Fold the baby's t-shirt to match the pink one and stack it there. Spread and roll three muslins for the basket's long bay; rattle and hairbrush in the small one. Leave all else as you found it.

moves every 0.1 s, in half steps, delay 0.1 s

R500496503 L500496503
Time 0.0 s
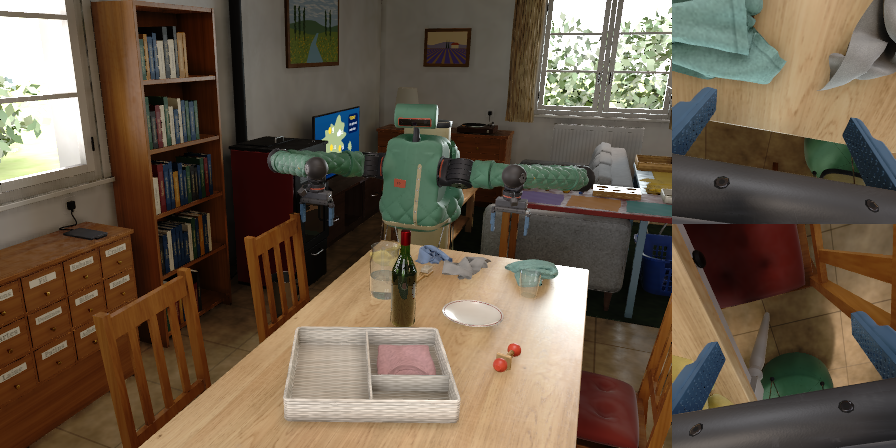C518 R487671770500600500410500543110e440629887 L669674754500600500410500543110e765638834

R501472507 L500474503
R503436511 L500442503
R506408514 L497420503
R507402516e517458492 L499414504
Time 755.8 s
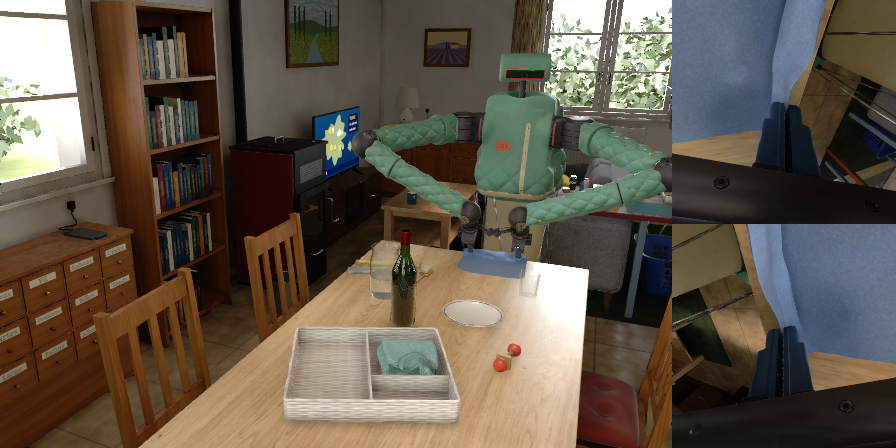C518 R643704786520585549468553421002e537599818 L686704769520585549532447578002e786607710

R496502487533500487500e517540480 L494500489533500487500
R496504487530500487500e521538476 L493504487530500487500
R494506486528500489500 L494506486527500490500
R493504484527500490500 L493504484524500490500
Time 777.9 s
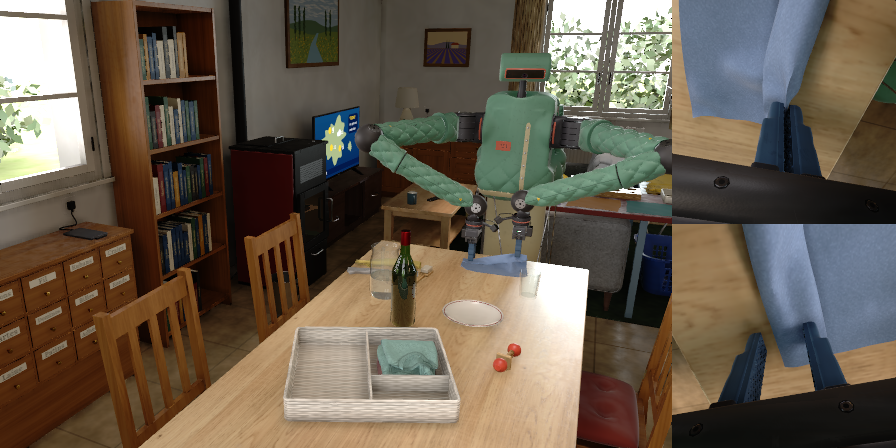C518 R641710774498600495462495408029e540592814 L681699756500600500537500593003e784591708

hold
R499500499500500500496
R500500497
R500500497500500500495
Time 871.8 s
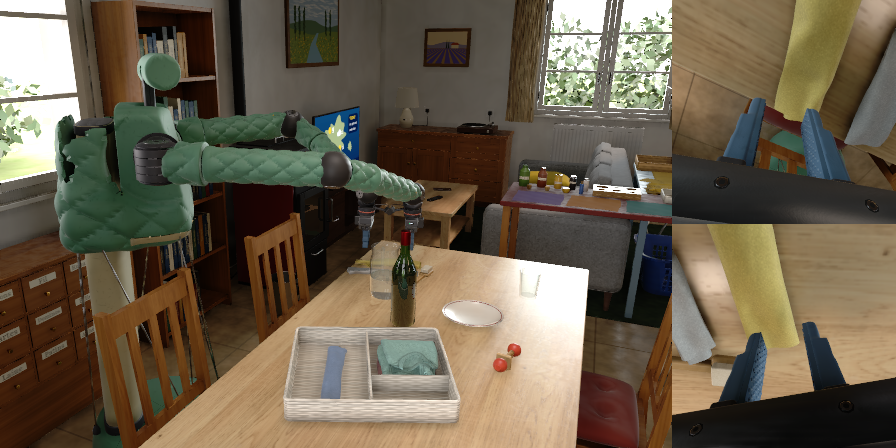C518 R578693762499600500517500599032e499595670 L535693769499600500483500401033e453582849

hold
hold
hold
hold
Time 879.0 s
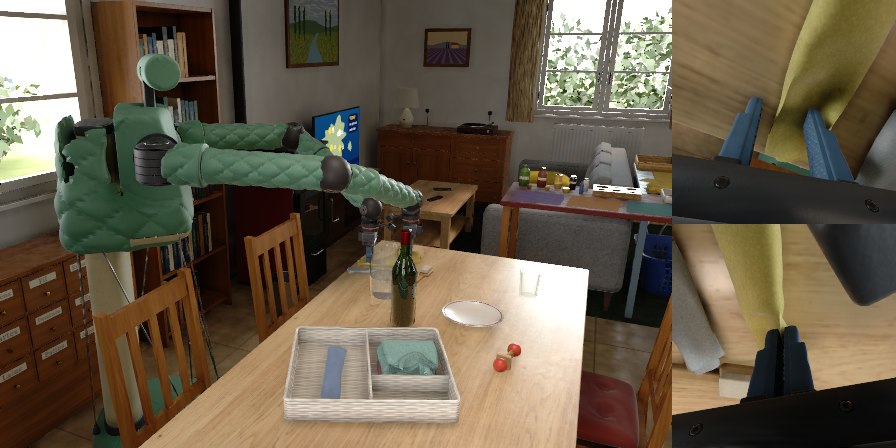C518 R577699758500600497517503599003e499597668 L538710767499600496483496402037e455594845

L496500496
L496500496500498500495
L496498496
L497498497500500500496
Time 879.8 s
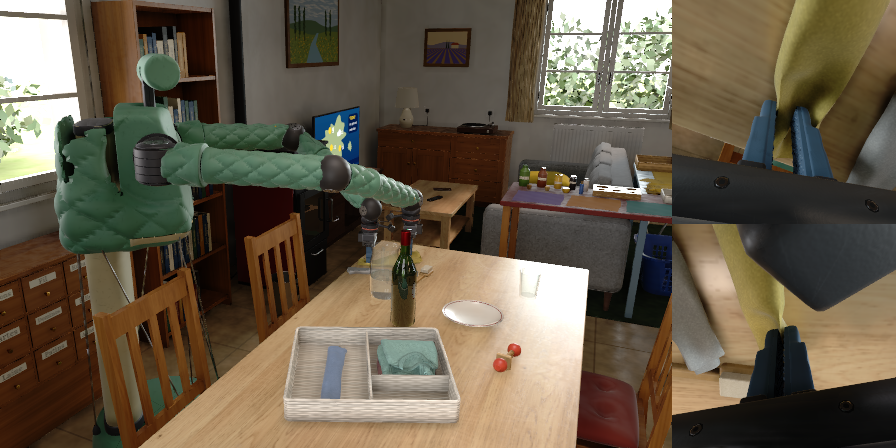C518 R577699758500600497517503599003e499597668 L538710765499600496484495401015e455595844

L496500496
L497500497500500500495
L496500496
L496500496501500499495
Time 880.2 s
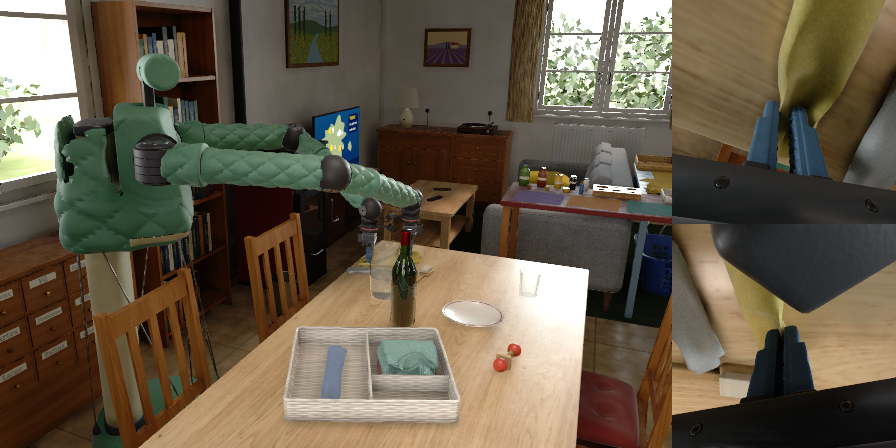C518 R577699758500600497517503599003e499597668 L538710764499600495484495401010e455595844

L496500496501500499495
L496502496500500500495
L497500497
L496498499
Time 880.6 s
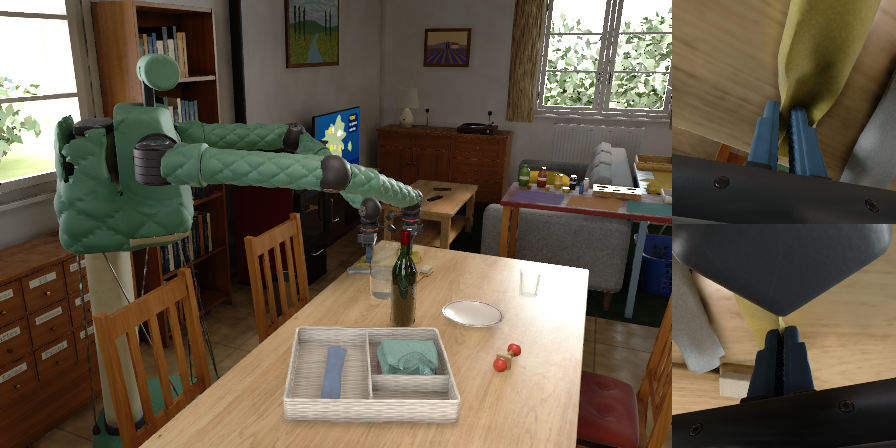C518 R577699758500600497517503599003e499597668 L538710763500600496484495401010e456595843

L496490501503500500500
L499482504
L499486504503502500500
L497492503
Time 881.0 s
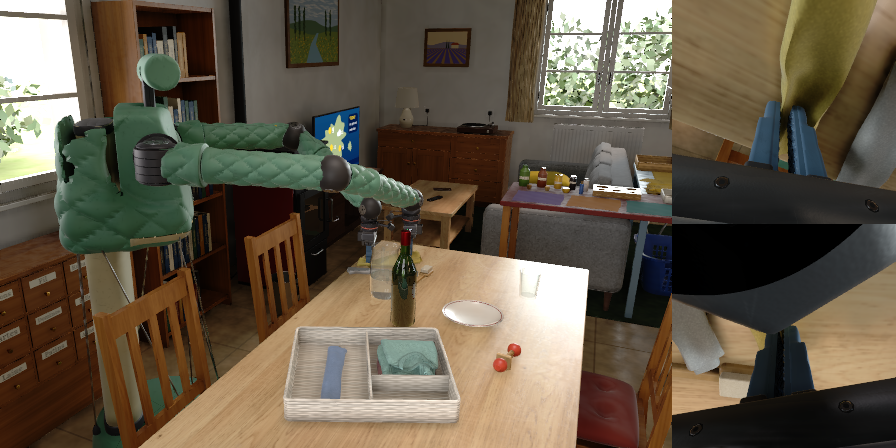C518 R577699758500600497517503599003e499597668 L538708764499600497484497401009e456593843

hold
hold
R497494500 L499482501
R499492499503500500500 L497468503501498499500e506492489
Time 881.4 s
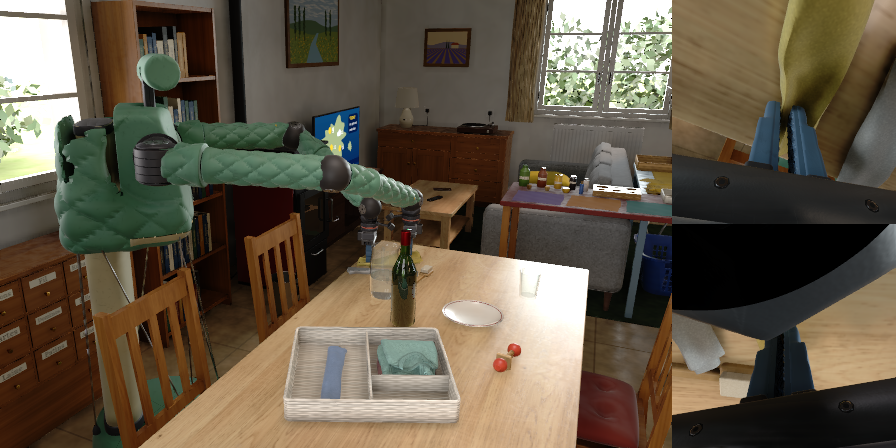C518 R577699758500600497517503599003e499597668 L537708764499600497483497401009e456593843

R499490499 L497462503e506488492
R499490499 L496462501503500500500
R497490500501500499500 L496464501
R497486500 L497460503503500500500
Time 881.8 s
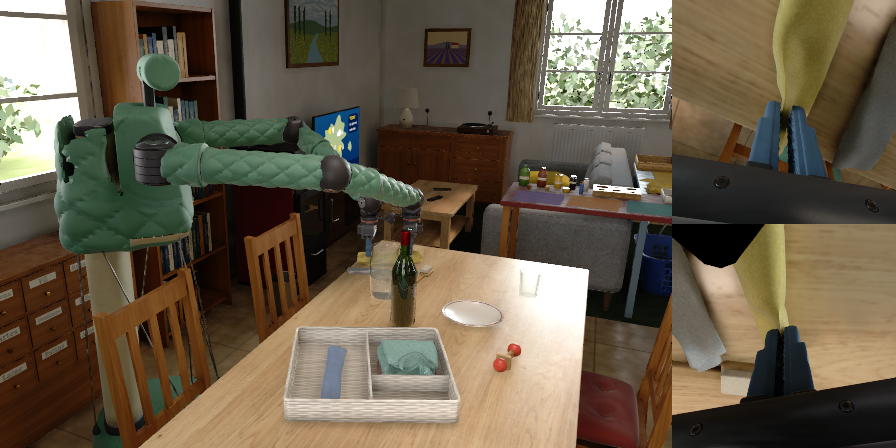C518 R577697758500600499517501599003e499596667 L537700764500600499484499401009e456588844

R497472500e499502516 L497456503
R497454500e500490517 L497448500
R499444499e500490514 L496444499
R497446497500500500500e500494511 L496446499
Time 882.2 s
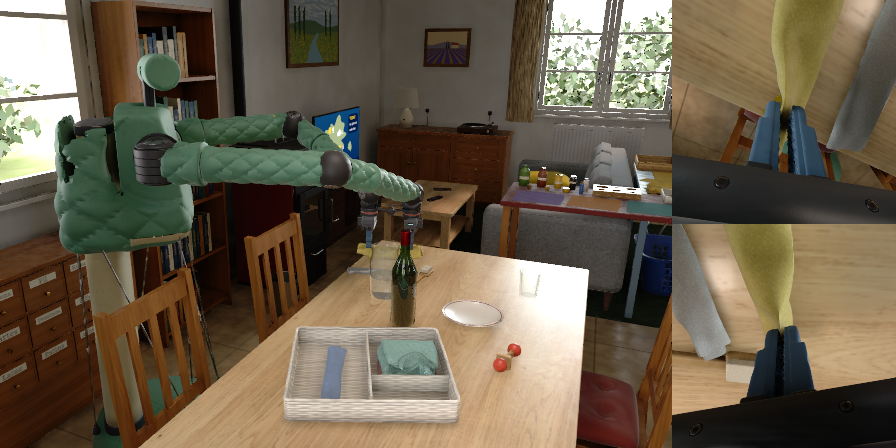C518 R577691757500600500517500599003e499593665 L537691764500600500484500401009e455582845

R496466499e501504518 L497468500
R497488500
hold
R499498501 L497498500
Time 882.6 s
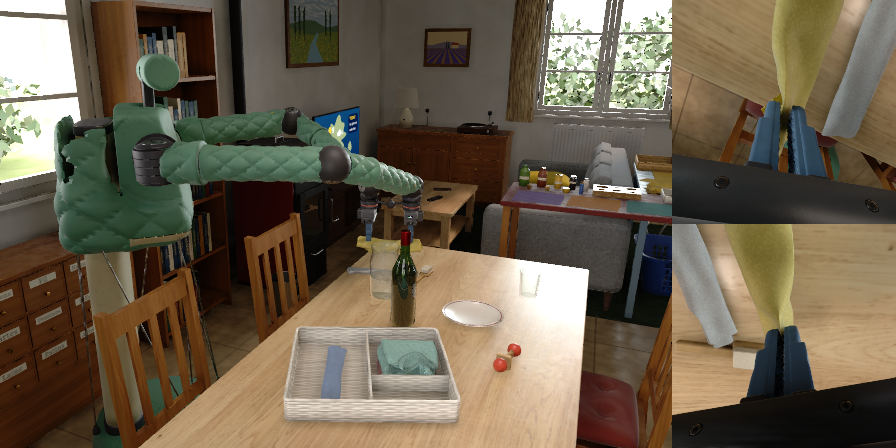C518 R577685757500600500517500599003e499589664 L537686764500600500484500401009e454578846

L497496500
hold
R494494500 L496496501
R494494500 L496496501
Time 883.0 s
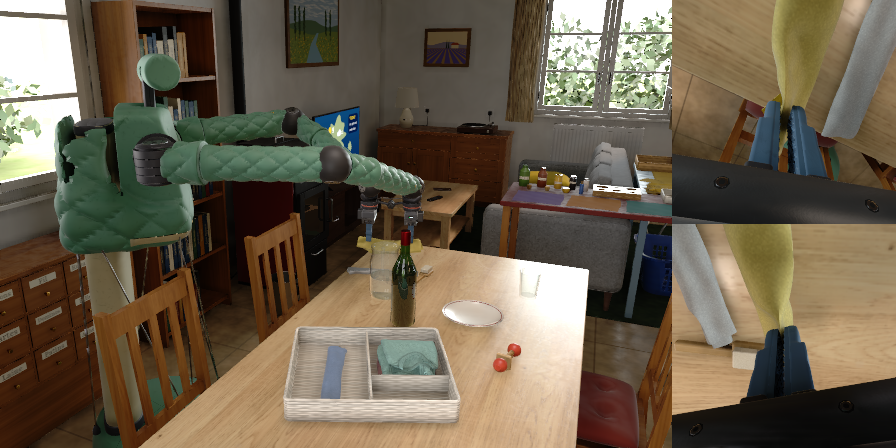C518 R577686757500600500517500599003e499589664 L537686764500600500484500401009e454578846

hold
R499496501
hold
hold
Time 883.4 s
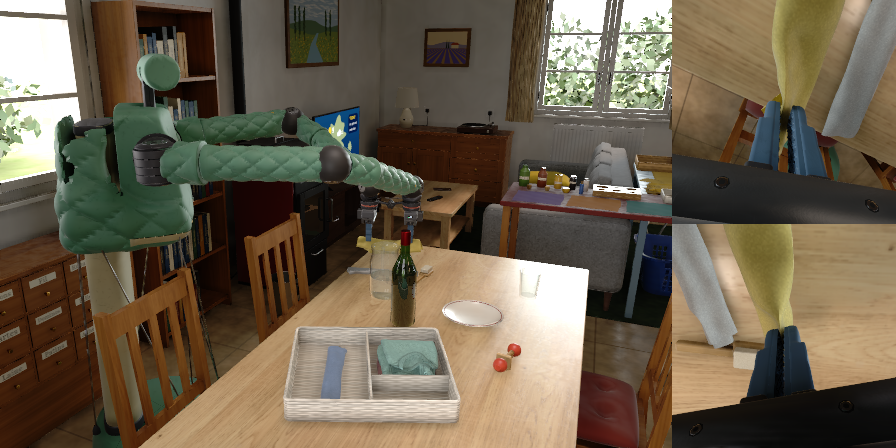C518 R577685757500600500517500599003e499589663 L537686764500600500484500401009e454578846

hold
R493488501 L493488501
R487478501 L487478501
R477460503 L477462503500502500500
R466446503 L466448506e492476511
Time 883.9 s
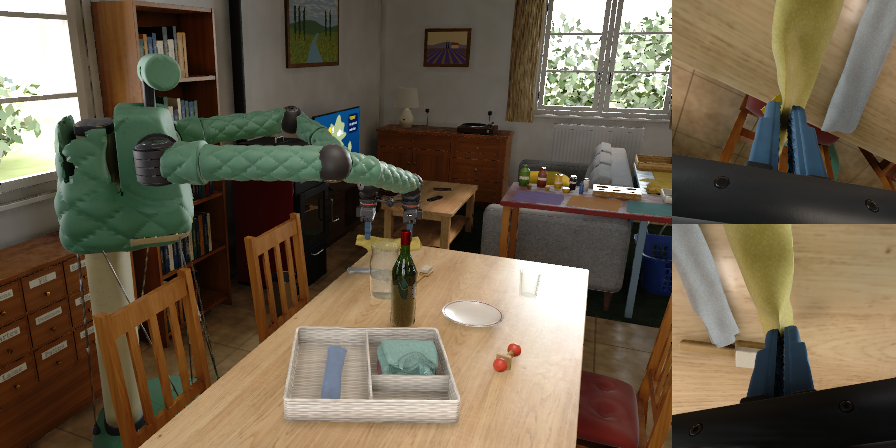C518 R575683757500600500517500599003e499588662 L536683764500600500483500401009e453577847

R456432504500502500500 L458432508500502500500
R448426504e497468492 L449424508500502500500
R443426506500504500500e497464494 L445426510500502500500
R441428506e496470490 L442428510500502500500
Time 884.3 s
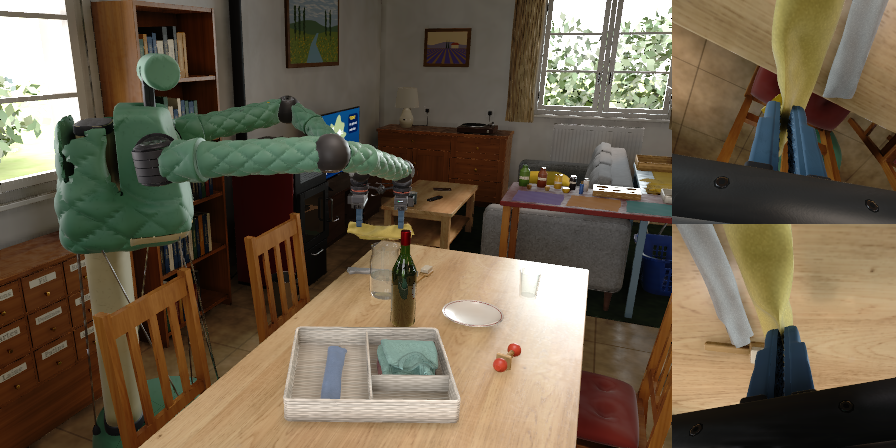C518 R566669758501600500518500598003e498579656 L526669765500600500482500402009e449567853

R438434508e494474489 L438432511499504501500
R435440508500504503500e494476492 L438438511
R434440507e496474496 L435440514500504500500
R431444507499504501500 L431446513501504501500
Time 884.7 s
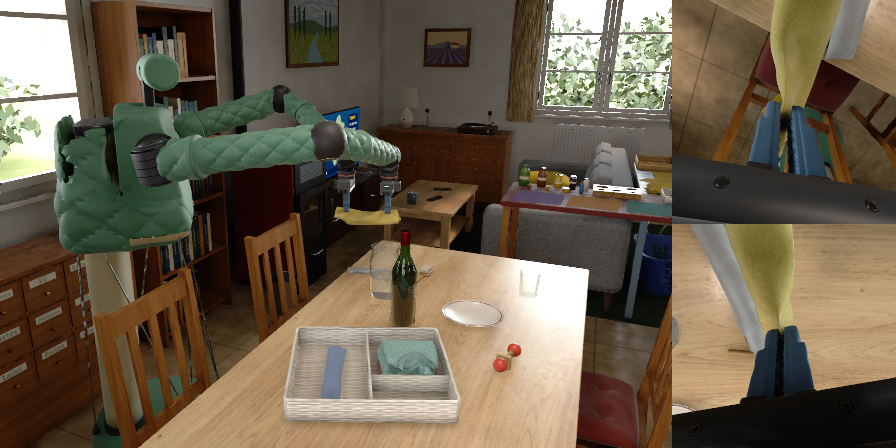C518 R553656759500600500521500598003e496569650 L514656767500600500479500402009e441557861

R428446507500504500500 L429446511501504501500
R424448508500504500500 L426448514499504501500e467480533
R421448508500504500500e494476497 L424448514499504501500e463476534
R418450511499504501500e493474501 L419452516500504500500e463480534
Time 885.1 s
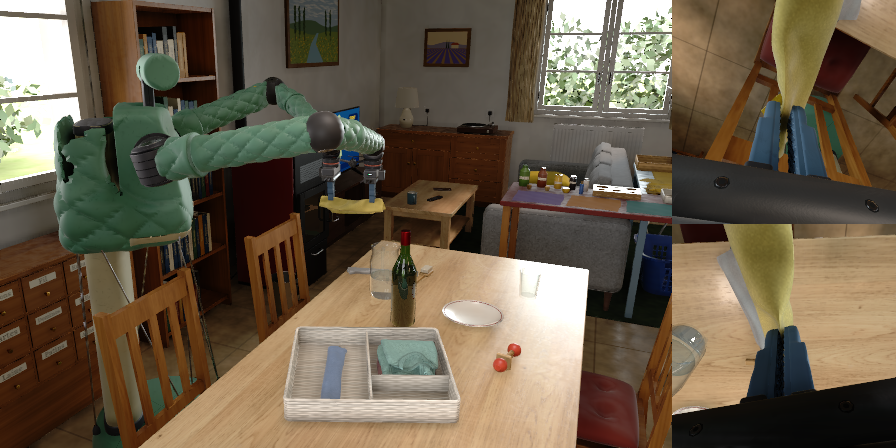C518 R538645761501600500524500597003e493562645 L499645770500600500477500403009e433549869

R417454510499506501500e494478503 L417456516501506501500e463484534
R418460508499506501500e496482501 L419458516e463488534
R425466507501504501500e497486503 L426466514499504501500e465488530
R436474507501504501500e499490504 L438474511499504501500e472494525
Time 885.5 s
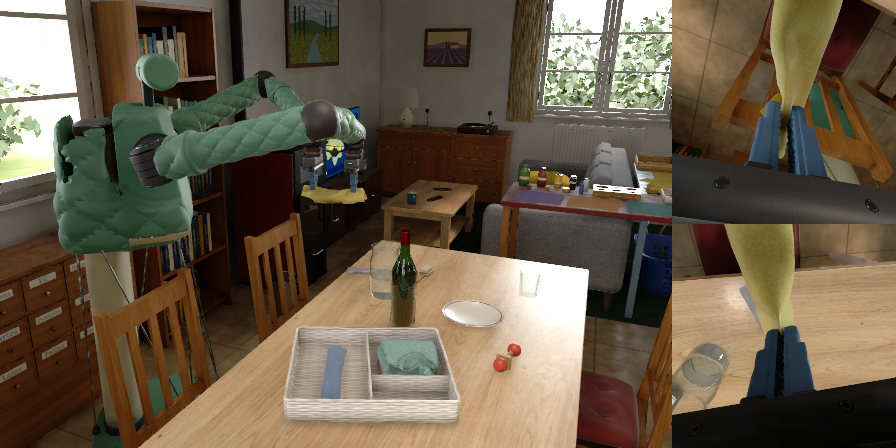C518 R520636763501600500527500596003e491554642 L482636773500600500473500404009e423543877

R453484504 L455484508501504501500
R470490501499502501500 L473490504
L487494501
R496496499
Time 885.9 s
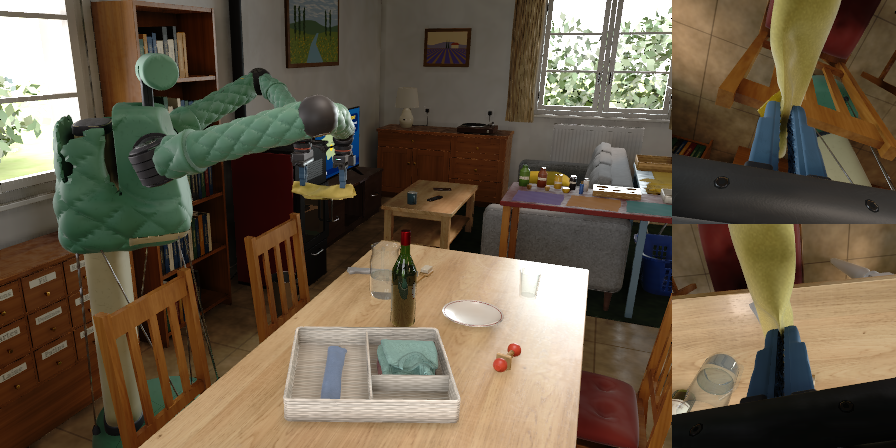C518 R512633764500600500529500596003e490551642 L473633775500600500471500404009e417540881

hold
hold
hold
hold
hold
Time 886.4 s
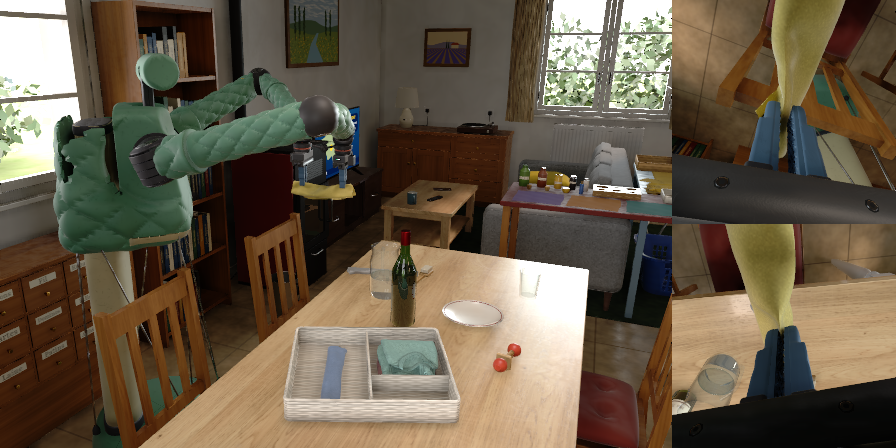C518 R512633764500600500529500596003e490551642 L473633775500600500471500404009e417540881

R499498499 L499498499
hold
hold
L497498497
hold
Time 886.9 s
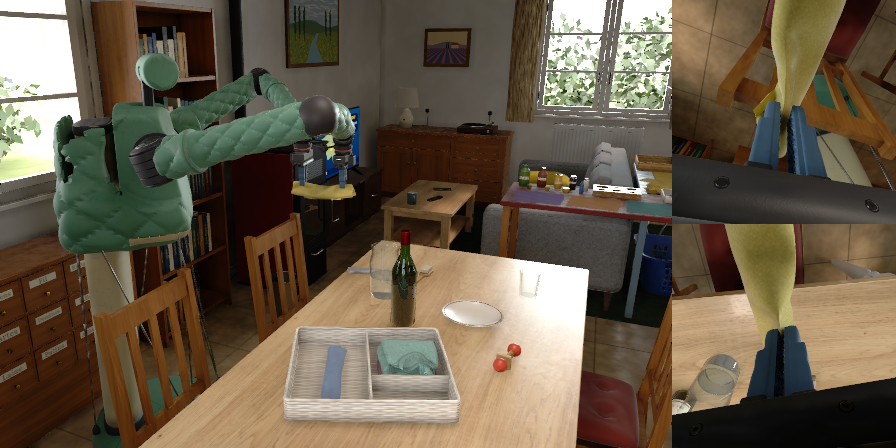C518 R512633764500600500529500596003e490551642 L473633775500600500471500404009e417540881

B500500497
B500500490
R499498499 B500500479
B500500467
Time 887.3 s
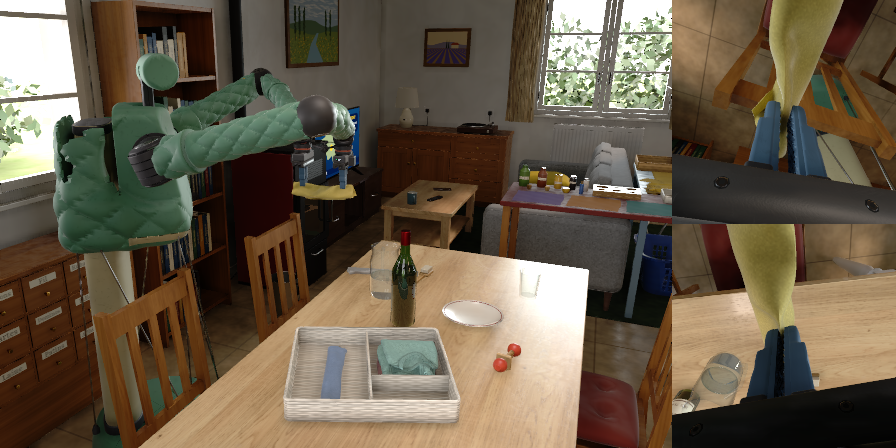C518 R512633760500600500531500595003e489551640 L474633772500600500469500405009e419540880

B500500456
B500500446
B500500438
B500500431
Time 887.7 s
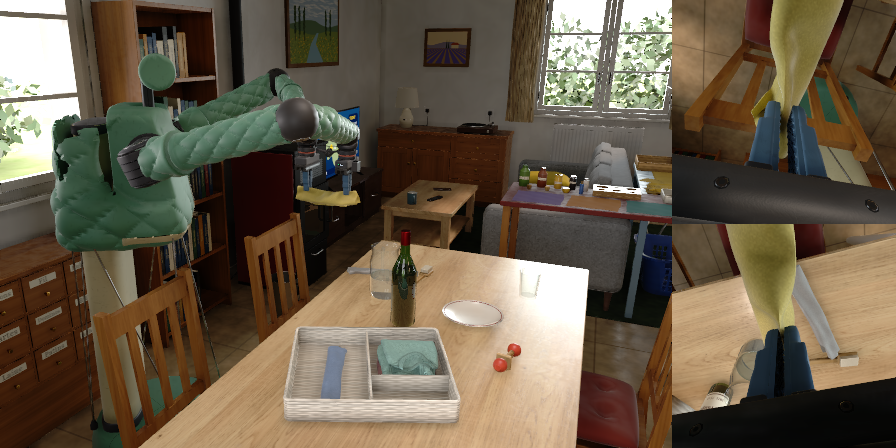C518 R515633738500600500542500591003e477551620 L479633755500600500458500409009e438540868

B500500426
B500500421
B500500421
B500500420
